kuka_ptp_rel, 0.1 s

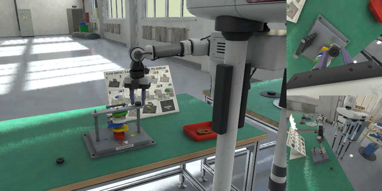R joints 48 103 -88 117 -77 86 117, 664 89 1005, 0 0 -100, -75 -66 0, 41. Torso joints 682. Base. Camera -263 643 1383, 81 -51 -30, -54 -84 -2

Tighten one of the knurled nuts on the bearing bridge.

GRIP(46.1)
